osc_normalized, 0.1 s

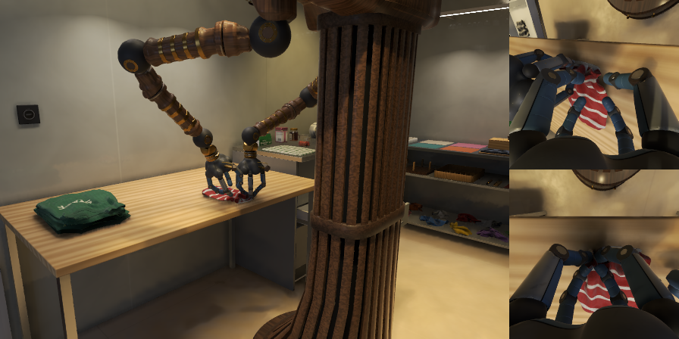R 489 -71 823, 0 0 -100, 70 71 0, 8, tips 0 -15 173, 13 -2 173, 0 12 172, -12 -3 171. L 493 54 878, 1 -52 -86, -71 59 -37, 56, tips 0 37 179, 38 0 179, 0 -38 179, -38 0 179. Base. Camera -684 1085 1319, 69 -69 -22, -71 -70 0

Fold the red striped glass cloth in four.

[0.000, -0.004, -0.006, 0.000, 0.000, 0.000, 1.00, 0.000, 0.000, 0.000, 0.000, 0.000, 0.000, 0.000, 0.000, 0.000, 0.000, 0.000, 0.000, 0.006, 0.030, 0.038, 0.062, 0.000, 0.000, 0.42, 0.000, 0.006, 0.000, 0.000, 0.000, 0.000, 0.000, 0.000, 0.000, 0.000, 0.000, 0.000, 0.000, 0.000, 0.000]
